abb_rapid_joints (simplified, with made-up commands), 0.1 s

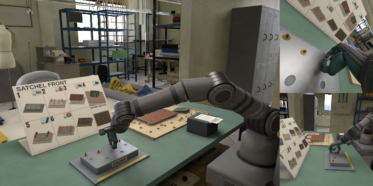R joints -71 52 -31 66 -19 56 84, 478 389 35, 7 -2 -100, 93 -35 7, 5, tips 15 27 90, 15 52 92, 6 36 62. Torso joints 496. Base. Camera -163 855 450, 70 -68 -24, -70 -72 -1
MoveAbsJ [-71.5,51.6,-30.6,65.6,-19.0,56.0,83.7], v10, fine, tool0;
g_MoveTo 4.6;
Set_thumb [14.7,26.8,90.4];
Set_index [14.8,51.7,91.8];
Set_middle [5.5,36.4,61.8];
Set_torso [496.5];
Set_base [0.0,0.0,0.0];

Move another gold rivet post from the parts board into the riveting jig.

MoveAbsJ [-72.2,48.3,-31.1,67.8,-19.6,56.7,82.8], v150, fine, tool0;
g_MoveTo 4.3;
Set_thumb [14.8,26.5,90.4];
Set_index [14.7,51.6,91.7];
Set_middle [5.5,36.4,62.1];
Set_base [0.1,-0.1,0.0];
